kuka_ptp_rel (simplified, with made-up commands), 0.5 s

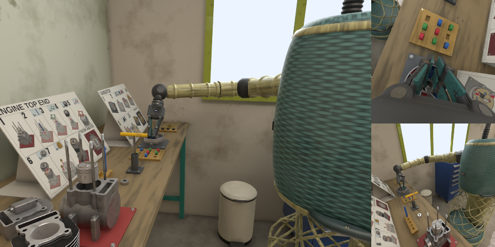R joints 77 54 99 92 109 75 -77, 779 -249 69, -9 49 -87, 94 32 8, 11. Torso joints 597. Base. Camera 164 753 422, 39 -89 -24, -92 -40 2

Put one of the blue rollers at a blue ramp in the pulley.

PTP_REL {A1 -0.03, A2 0.03, A3 0.01, A4 -0.09, A5 0.05, A6 -0.01, A7 -0.12}
GRIP(26.2)
